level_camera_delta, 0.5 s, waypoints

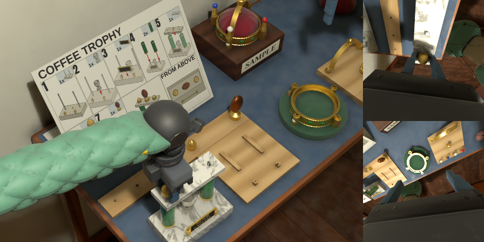R 386 839 997, 0 100 0, 90 0 44, 110. L -25 981 612, 0 100 -1, 56 0 -83, 36. Camera 1935, 0 78 63, 100 0 0

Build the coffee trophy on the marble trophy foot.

R500500500 L500500500500372500500
